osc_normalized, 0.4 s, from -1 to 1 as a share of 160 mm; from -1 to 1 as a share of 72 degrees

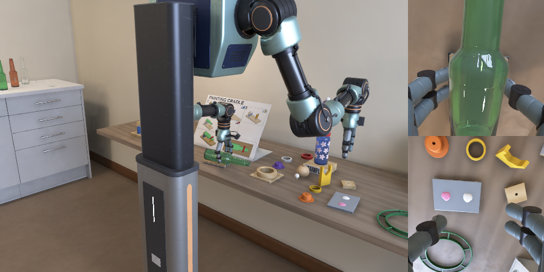R 481 -329 189, -1 0 -100, 96 28 -1, 68, tips 0 -43 146, 12 42 147, -12 42 147. L 408 210 36, 0 0 -100, -98 -19 0, 54, tips 0 37 145, 12 -34 146, -12 -35 146. Base. Camera -719 -754 605, 69 66 -30, 70 -72 0

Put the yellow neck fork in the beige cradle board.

[0.240, 0.344, -0.187, 0.003, -0.002, -0.451, -0.08, 0.000, 0.000, 0.000, 0.000, 0.000, 0.000, 0.000, 0.000, 0.000, 0.003, 0.005, 0.179, 0.000, 0.000, 0.000, 0.37, 0.000, 0.000, 0.000, 0.000, 0.000, 0.000, 0.000, 0.000, 0.000, 0.000, 0.000, 0.000]
